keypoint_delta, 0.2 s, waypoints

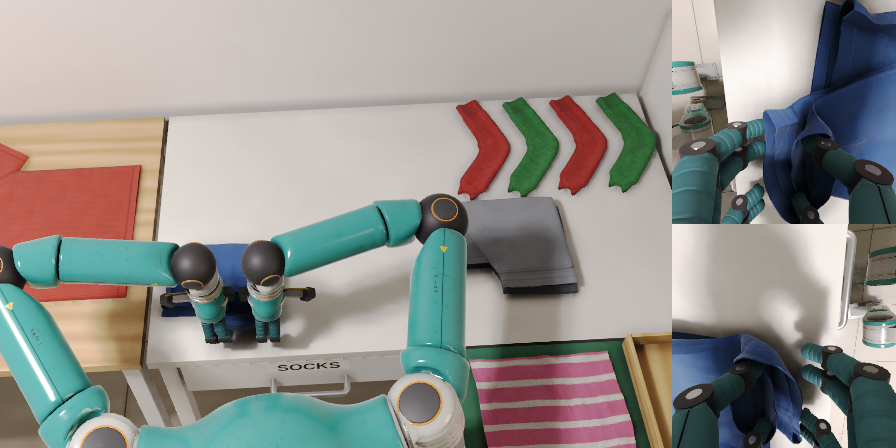R -151 1338 780, -5 99 14, 5 14 -99, 33, tips 0 -26 145, 12 24 147, -12 24 147. L -236 1338 779, 5 99 15, -4 -15 99, 32, tips 0 25 146, 12 -24 147, -12 -24 147. Base. Camera 1377, -2 80 60, 100 2 0

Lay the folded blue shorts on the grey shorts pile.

R499497498501504497502500484t500496500i500504500m500504500 L499497498501504496502500484t500503500i500497500m500497500 B500500500
